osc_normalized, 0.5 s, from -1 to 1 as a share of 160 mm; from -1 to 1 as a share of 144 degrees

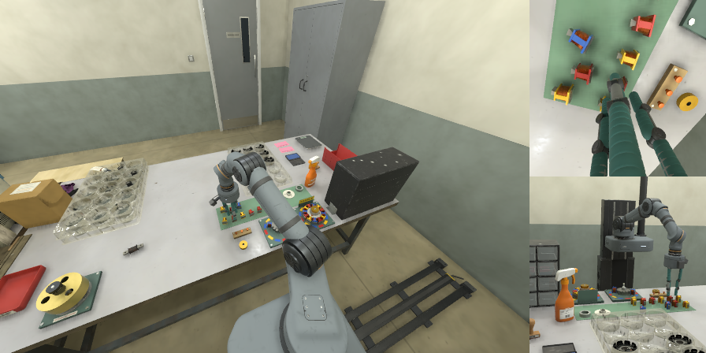R 644 75 55, 0 -1 -100, -43 -90 1, 36. Base. Camera 19 138 820, 71 -28 -64, -37 -93 0

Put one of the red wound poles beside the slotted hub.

[0.003, 0.005, -0.037, 0.002, 0.001, 0.000, 0.44, 0.000, 0.000, 0.000]
